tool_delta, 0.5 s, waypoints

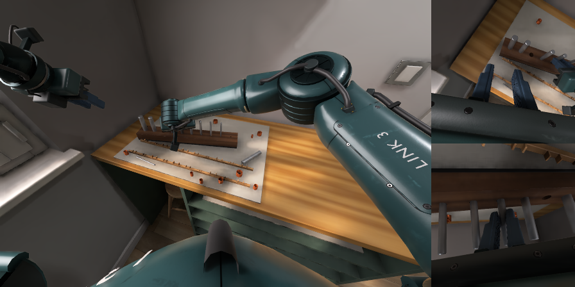R -141 343 479, -14 71 69, -98 1 -21, 11. L -339 184 368, 1 77 64, 100 -1 -1, 29. Base. Head 1 42. Camera 418, 0 67 74, 100 0 0

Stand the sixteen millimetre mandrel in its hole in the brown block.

R503500505500500500489 L500500500 B500500500
